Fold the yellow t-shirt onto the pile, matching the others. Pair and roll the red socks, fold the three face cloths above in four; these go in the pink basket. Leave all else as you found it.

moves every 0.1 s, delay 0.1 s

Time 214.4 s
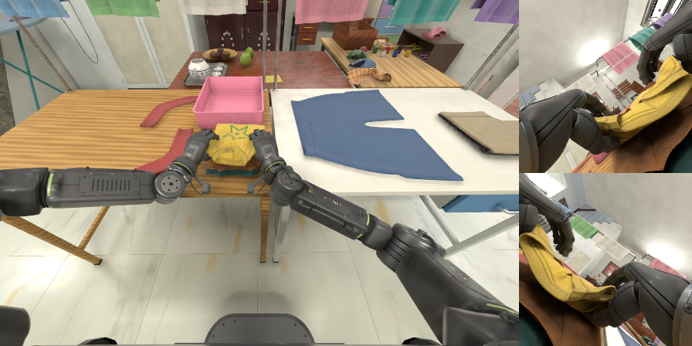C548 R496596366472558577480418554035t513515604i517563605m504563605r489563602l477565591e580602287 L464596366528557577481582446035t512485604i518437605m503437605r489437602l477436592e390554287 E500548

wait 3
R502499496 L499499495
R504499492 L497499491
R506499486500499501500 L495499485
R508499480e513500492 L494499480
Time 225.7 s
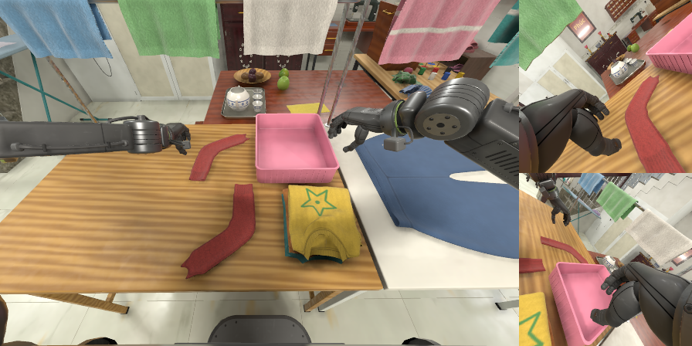C548 R549573343486597521445474579035t513516604i517563605m504563605r489563602l477565591e622557268 L440599370501596527505527404042t512488604i518433605m503433605r489433602l477431592e391533285 E500548

L507515512492480498500e521517525
L507515512492480498500
L506516511491480499500
L506518511491481499500
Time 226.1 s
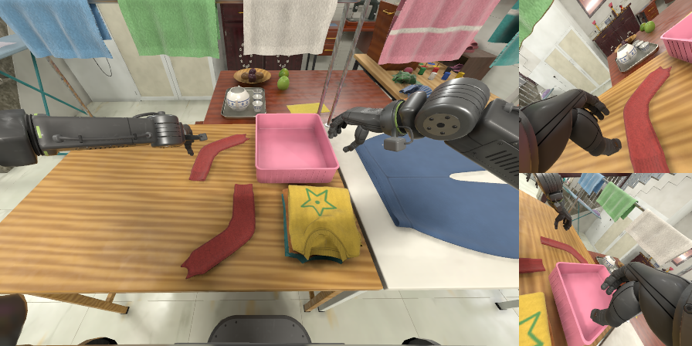C548 R549573343486597521445474579035t513516604i517563605m504563605r489563602l477565591e622557268 L442604374498598518525518405042t512488604i518433605m503433605r489433602l477431592e397537292 E500548

L506519510491481499500
L506521510492480499500
L506524510493480498500
L505529509494480498500
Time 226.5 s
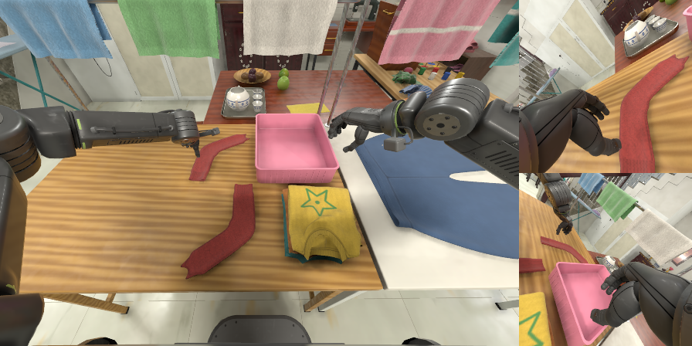C548 R549573343486597521445474579035t513516604i517563605m504563605r489563602l477565591e622557267 L444610377497600508545509411042t512488604i518433605m503433605r489433602l477431592e406540300 E500548

L504532508494480497500e531521518
L503531506495483497500e529520516
L502526505497486497500
L501517502498491498500
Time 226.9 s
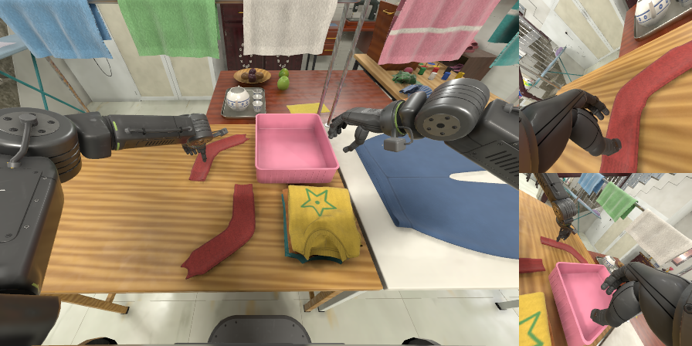C548 R549573343486597521445474579035t513516604i517563605m504563605r489563602l477565591e622557267 L445620380499600501562501422042t512488604i518433605m503433605r489433602l477431592e415546305 E500548

hold
hold
hold
hold
hold
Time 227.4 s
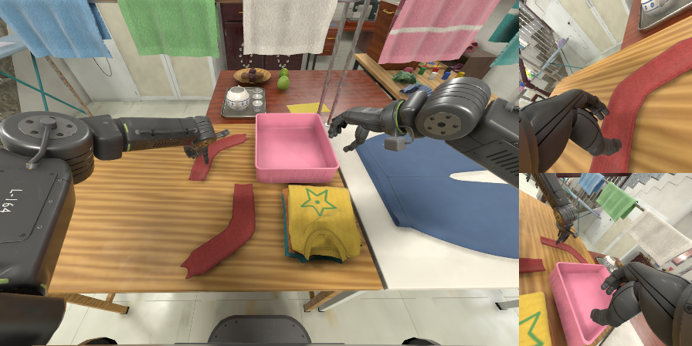C548 R549572343486597521445474579035t513516604i517563605m504563605r489563602l477565591e622557267 L446623380500600500567500426042t512488604i518433605m503433605r489433602l477431592e418549307 E500548

hold
hold
L498499500
hold
hold
L499500499
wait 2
L500500499
L500502499
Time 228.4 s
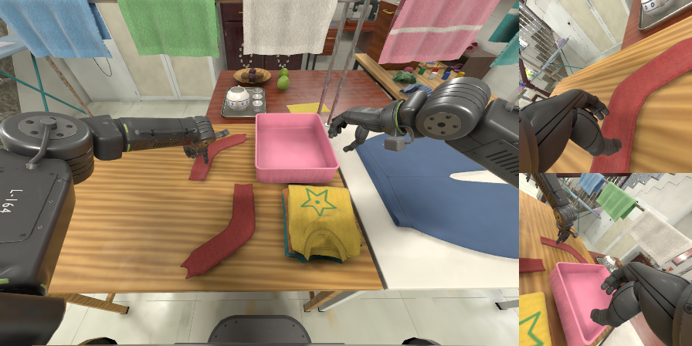C548 R549572343486597521445474579035t513516604i517563605m504563605r489563602l477565591e622557267 L445623381500600500567500426042t512488604i518433605m503433605r489433602l477431592e418549307 E500548

L500503499
L500504498
L500505498
L500505498
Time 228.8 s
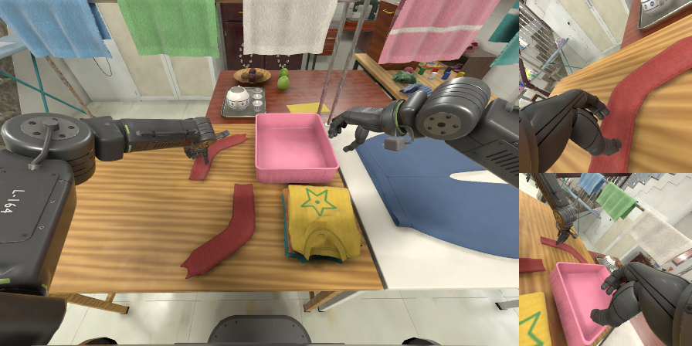C548 R549572343486597521445474579035t513516604i517563605m504563605r489563602l477565591e622557267 L446624381500600500567500426042t512488604i518433605m503433605r489433602l477431592e418549307 E500548

L500505499
L499505499
L499505499501500500500
L499505499
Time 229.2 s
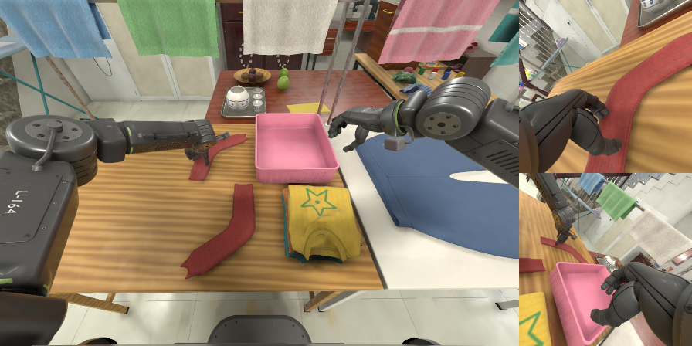C548 R549572343486597521445474579035t513516604i517563605m504563605r489563602l477565591e622557267 L446626380500600500567500426042t512488604i518433605m503433605r489433602l477431592e419550307 E500548

L500505499
L500505499
L500504499
hold
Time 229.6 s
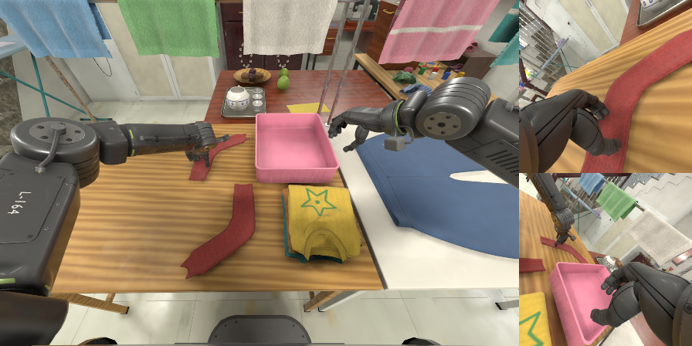C548 R549572343486597521445474579035t513516604i517563605m504563605r489563602l477565591e622557267 L446627380500600500567500426042t512488604i518433605m503433605r489433602l477431592e419551307 E500548

hold
Li500499500
B495507500
B487518500
B479531499
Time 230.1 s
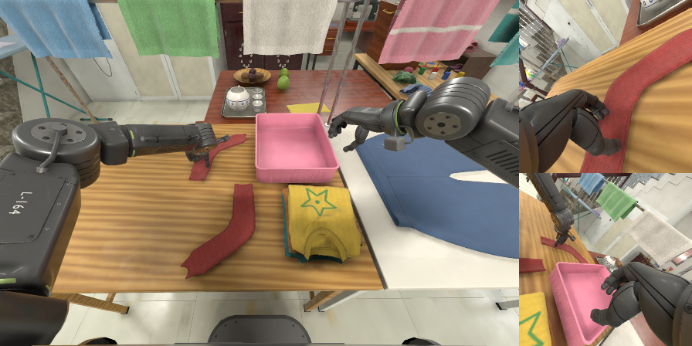C548 R549573343485597521445474579035t513516604i517563605m504563605r489563602l477565591e621557267 L445628380500600501567501426043t513488604i518433605m503433605r489433602l477431592e418552307 E500548

Lt500500501i500500501 B472541499
B467548499
L498501498m500499500 B466550499
Lt499500500 B468547499
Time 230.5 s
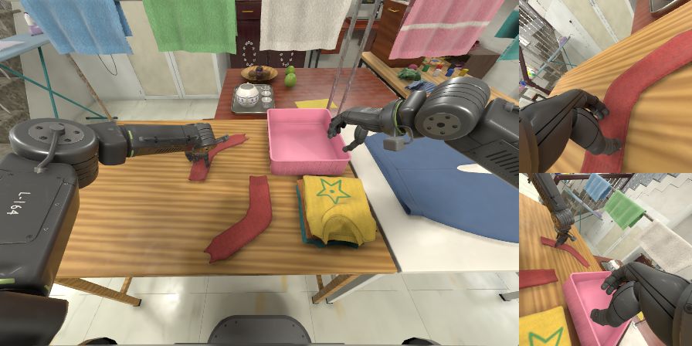C548 R548572343486597521445474579035t513516604i517563605m504563605r489563602l477565591e622557268 L445627380500600501567500426043t513489605i518433606m503433605r489433602l477431592e418552307 E500548

B472541499
B478531499
B487519499
Li500499499
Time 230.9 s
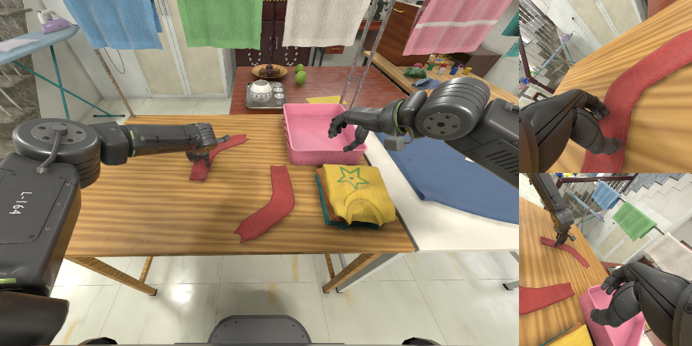C548 R549572343486597522445474579035t513516604i517563605m504563605r489563602l477565591e623557268 L446628381501600501567500426043t513488605i518433606m503432605r489433602l477431592e420552308 E500548

Lt498501499
hold
hold
L498500497500500500500t501500500
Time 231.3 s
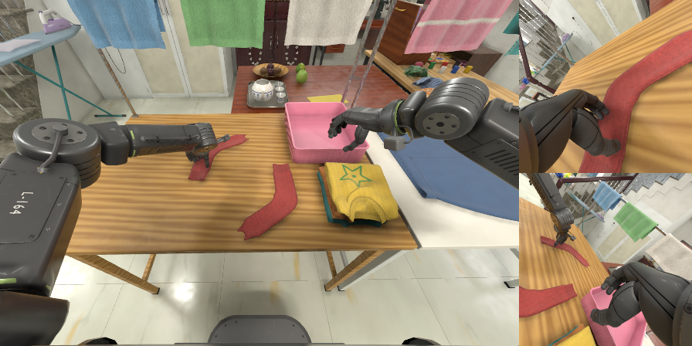C548 R549573343485597521445474579035t513516604i517563605m504563605r489563602l477565591e621557268 L445628381500600500567500426043t511489604i518432605m503433605r489433602l477431592e419552307 E500548

Lt502500501m500501501
L499501499
hold
L500501499i500501500
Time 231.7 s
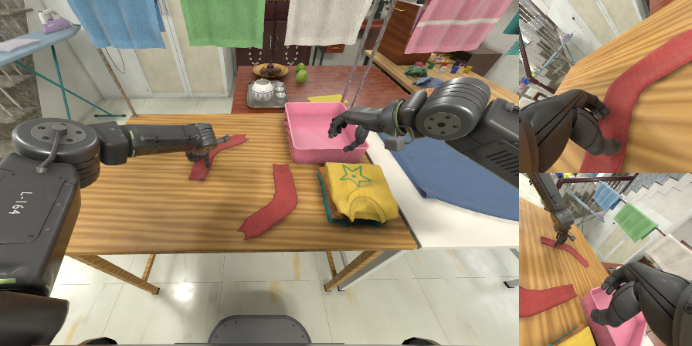C548 R549572343486597521445474579035t513516604i517563605m504563605r489563602l477565591e622557268 L446628381500600501567501426043t512489605i518432605m503433605r489433602l477431592e419552307 E500548

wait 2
L499500499
L499500499500503500500t501500500
L498500499500506500500
L497500499500511500500
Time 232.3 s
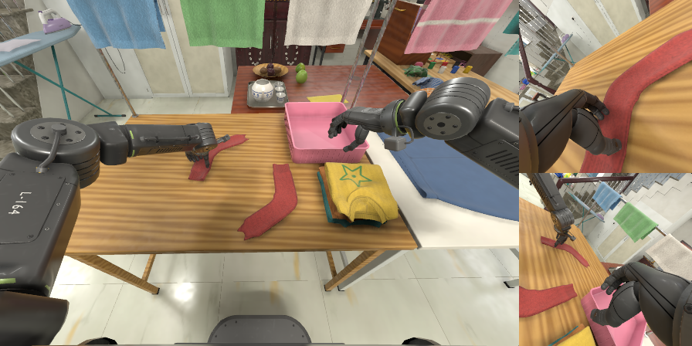C548 R549572343485597521445474579035t513516604i517563605m504563605r489563602l477565591e622557268 L446627381500600500566501425043t513489605i518433605m503433606r489433602l477431592e419552307 E500548

L496500498500515500500
L496500498500517500500m501499500
L495500498500518500500
L495500498500519500500t500500499m500498499
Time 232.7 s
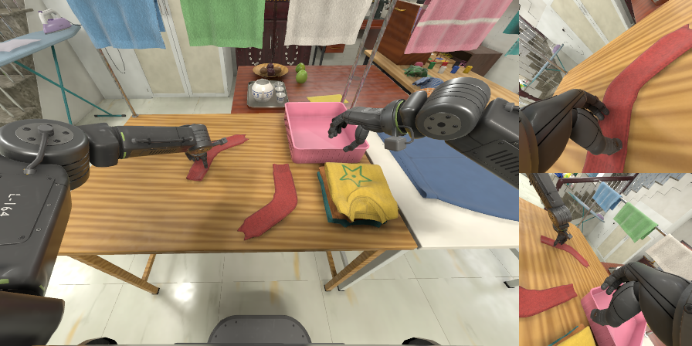C548 R549572343485597521445474579035t513516604i517563605m504563605r489563602l477565591e622557268 L445627380499600500554501416042t513489605i518433605m504434606r489433602l477431592e415551306 E500548

L495500498500519500500
L496500498500520500500
L497500498500519499500t499501500e489498494
L498500498500519499500m500500501
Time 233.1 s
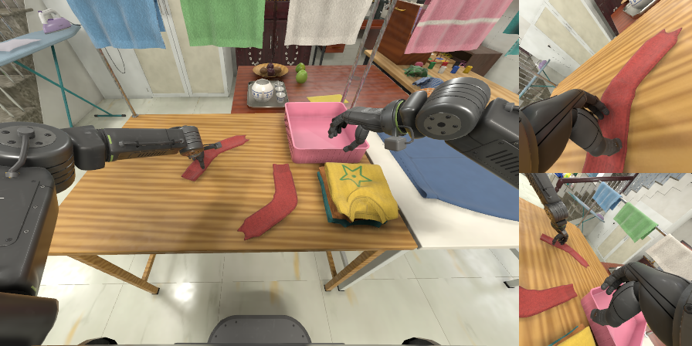C548 R549572343485597521445474579035t513516604i517563605m504563605r489563602l477565591e622557267 L444628380499600500536500407043t514488604i518433605m503432605r489433602l477431592e411551303 E500548

L498500498500519499500i500500501
L499499497500519500500
L499500498500519500500
L499500498500519500500t499500500
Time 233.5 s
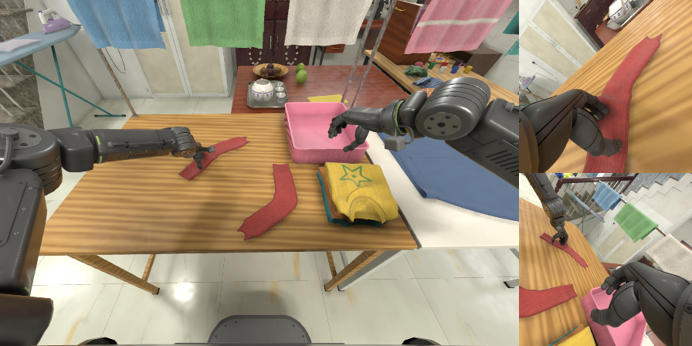C548 R549572343485597521445474579035t513516604i517563605m504563605r489563602l477565591e622557268 L443627380500600500516500401044t513489604i518433606m503433605r489433602l477431592e407550301 E500548

L500500498500519500500
L499500498500519500500
L500500498500519500500e497498498
L500500498500519500500
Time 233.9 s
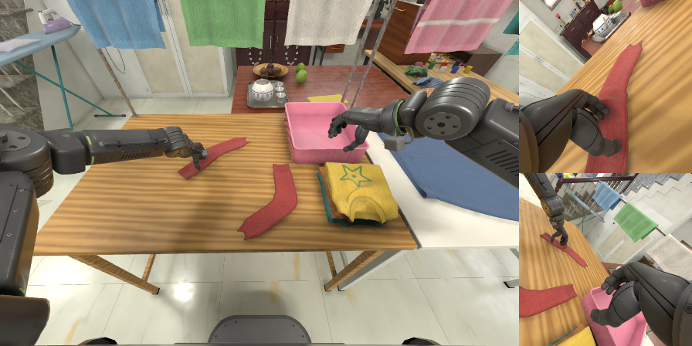C548 R549572343486597521445474579035t513516604i517563605m504563605r489563602l477565591e622557268 L443627379500600500495500400044t512489604i518433606m503433605r489433602l477431592e404550300 E500548

L500500498500519500500i500500499
L500500498500519499500t500499500e494508496
L499500498500519499500
L499500497500519500500m500501500
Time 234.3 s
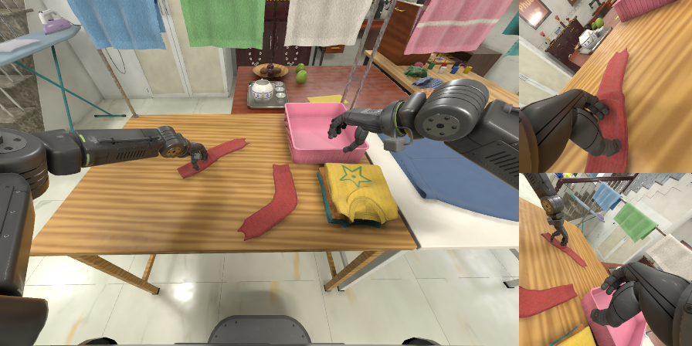C548 R549573343486597521445474579035t513516604i517563605m504563605r489563602l477565591e622557267 L443628379500600500475500403043t512489604i518433605m503433605r489433602l477431592e403550299 E500548

L500500497500519500500
L500500497500519500500
L500500497500519500500
L500500497500520500500m500499500
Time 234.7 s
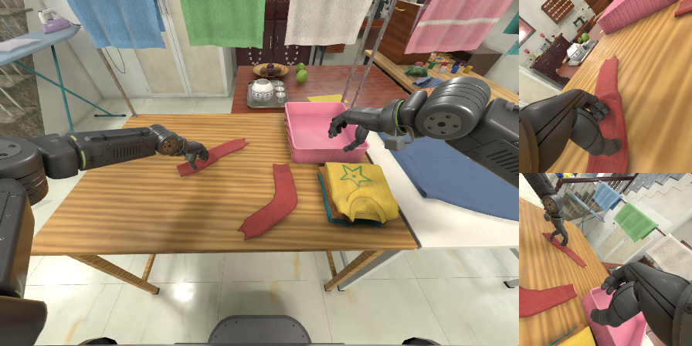C548 R549572343486597521445474579035t513516604i517563605m504563605r489563602l477565591e622557268 L443627379500600500456500410042t512488604i518433605m503434605r489433602l477431592e401552297 E500548

L499500497500520500500i500500501
L500500497500520500500
L500500497500519500500m500499500
L500500497500519500500
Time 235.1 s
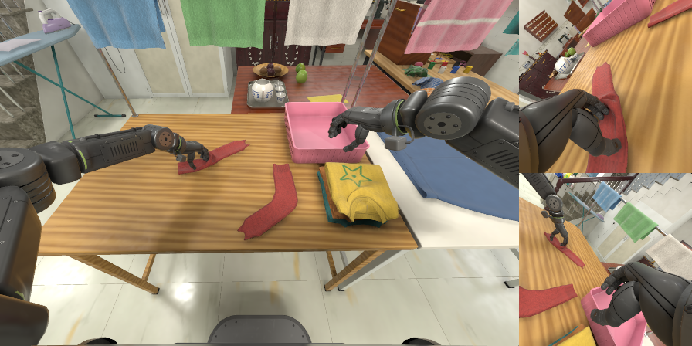C548 R549572343486597521445474579035t513516604i517563605m504563605r489563602l477565591e622557268 L443627378500600500439500421043t512488604i517432606m503433605r489433602l477431592e400557296 E500548

L500500497500519500500i500501500m500499500
L501500497500519500500
L501500497500519500500
L502500497500519500500i501501499
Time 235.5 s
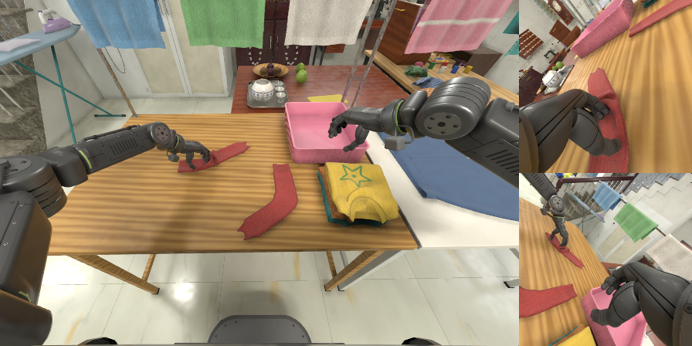C548 R549572343486597521445474579035t513516604i517563605m504563605r489563602l477565591e622557268 L443627377500600500424500435043t512488604i517432606m503432605r489433602l477431592e401561296 E500548

L502500497500520500500
L502500496500520500500m500501500
L503500496500519500500
L503500496500519500500
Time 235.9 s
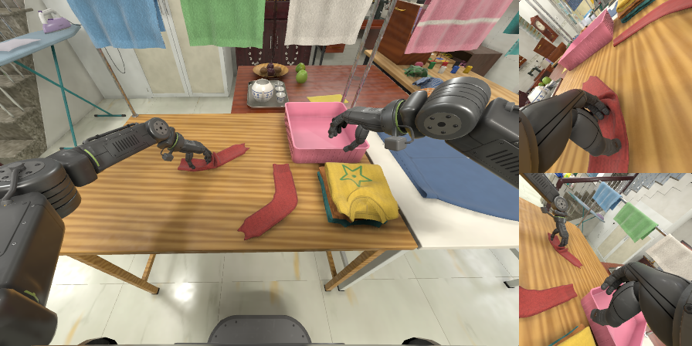C548 R549572343486597521445474579035t513516604i517563605m504563605r489563602l477565591e622557268 L444627377500600500412500452042t512488604i518433605m503433605r489433602l477431592e404565298 E500548

L503500496500519500500m500499501e518503510
L503500496500519500500i500500501
L503500496500519500500t500501501
L504500496500519500500
